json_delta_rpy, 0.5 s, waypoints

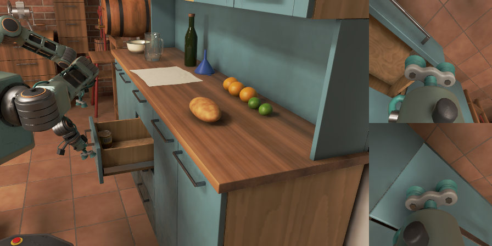R 472 -42 584, 36 -36 -86, -11 90 -42, 40. L 641 131 750, 7 -4 -100, 26 96 -2, 40. Camera -538 -982 1319, 84 39 -39, 43 -90 2

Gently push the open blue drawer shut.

{"right": {"position": {"x": 64.3, "y": -64.1, "z": 1.2}, "rotation": {"roll": 0.0, "pitch": -0.1, "yaw": -0.1}}, "left": {"position": {"x": 0.1, "y": -0.3, "z": 0.0}}}
